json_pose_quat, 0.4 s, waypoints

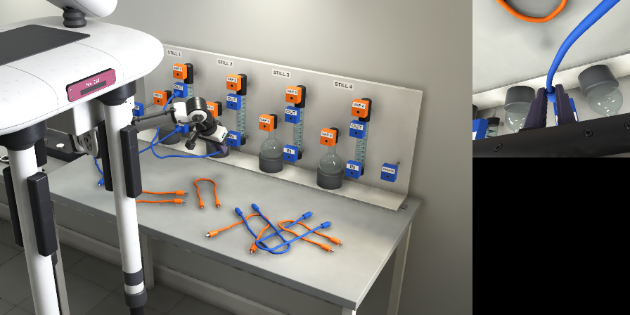R 766 -17 108, 56 -5 -83, 8 100 0, 14. Base. Camera -820 -1004 999, 77 45 -44, 51 -86 1
{"arm": {"position": [0.766, -0.017, 0.108], "rotation": [0.295, 0.039, 0.955, -0.013], "gripper": 0.014}, "base": [0.000, 0.000, 0.000]}

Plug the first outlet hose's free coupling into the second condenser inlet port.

{"arm": {"position": [0.793, -0.019, 0.107], "rotation": [0.301, 0.008, 0.954, -0.002], "gripper": 0.000}}
